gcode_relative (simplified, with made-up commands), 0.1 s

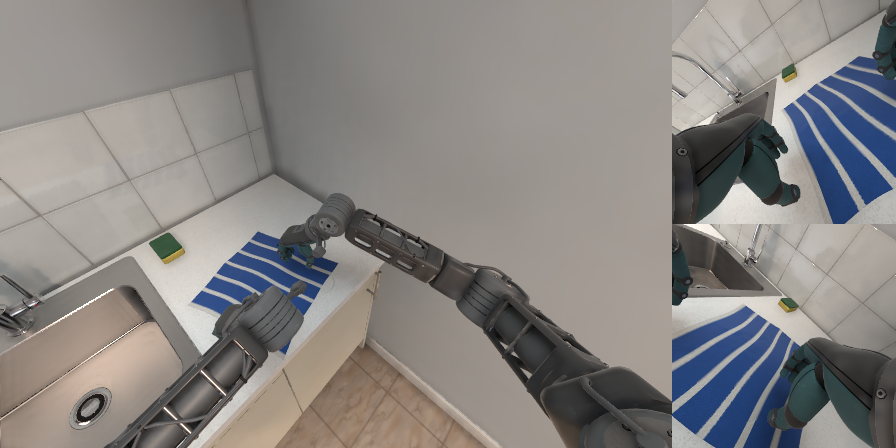R 625 -257 980, 0 1 -100, 89 45 1, 49, tips 15 15 124, 21 79 125, 4 79 125, -12 79 122. L 524 -62 981, 0 1 -100, -90 -45 -1, 49, tips 15 -15 124, 21 -79 125, 4 -79 125, -12 -79 122. Base. Camera 223 -53 1556, 54 -46 -70, -65 -76 0

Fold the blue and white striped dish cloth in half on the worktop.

T1 G91 G1 X0.0 Y0.0 Z0.0 A0.0 B0.0 C0.0 S49.7
T2 G91 G1 X0.0 Y0.0 Z0.0 A0.0 B0.0 C0.0 S49.6
M100 (base) 20.6 3.0 -0.6
